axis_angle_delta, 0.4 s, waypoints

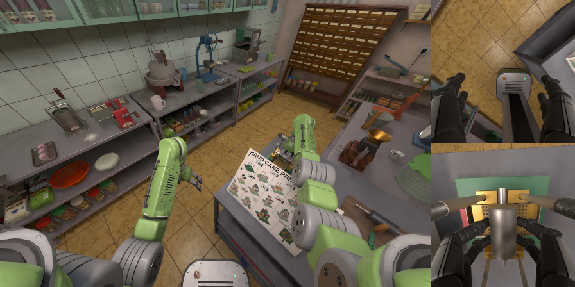R 649 -405 79, 0 0 -100, 68 -73 0, 40, tips 18 -28 146, 18 28 146, -18 28 146, -18 -28 146. L 435 148 134, 0 0 -100, 0 -100 0, 126, tips 18 74 147, 18 -74 147, -18 -74 147, -18 74 147. Base. Camera 116 -1 750, 69 1 -72, 1 -100 0

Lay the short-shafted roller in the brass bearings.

right position: 0.0 0.0 0.0; gripper: 4.0; thumb: 0.0 -0.1 0.0; index: 0.0 0.1 0.0; middle: 0.0 0.1 0.0; ring: 0.0 -0.1 0.0
left position: -0.1 0.1 0.0; rotation: -0.86 -0.51 0.02 0.1
base: 0.0 0.0 0.0
